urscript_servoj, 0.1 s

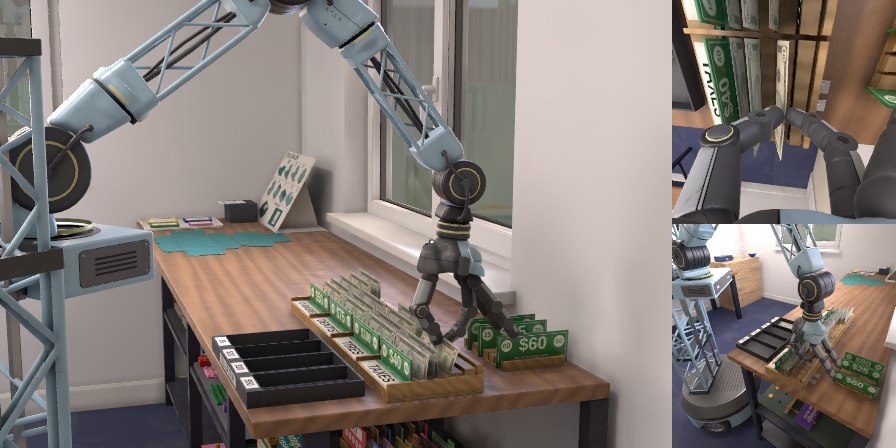R joints 34 47 -7 98 8 41 -9, 580 -425 89, -7 6 -100, 80 -59 -9, 0, tips 0 -12 175, 30 125 157, 0 10 177, -30 125 157. Torso joints 517. Base. Camera -819 -1223 539, 79 59 -15, 60 -80 0
servoj([0.5919, 0.8255, -0.1274, 1.7042, 0.1400, 0.7119, -0.1563])
rq_move(255)
set_thumb([0.000, -0.012, 0.175])
set_index([0.030, 0.125, 0.157])
set_middle([0.000, 0.010, 0.177])
set_ring([-0.030, 0.125, 0.157])
set_torso([0.517])
set_base([0.000, 0.000, 0.0000])

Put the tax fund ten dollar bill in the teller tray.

servoj([0.5900, 0.8064, -0.1300, 1.7079, 0.1376, 0.7265, -0.1548])
set_thumb([0.000, -0.011, 0.175])
set_index([0.030, 0.124, 0.158])
set_middle([0.000, 0.009, 0.177])
set_base([0.000, 0.000, -0.0001])
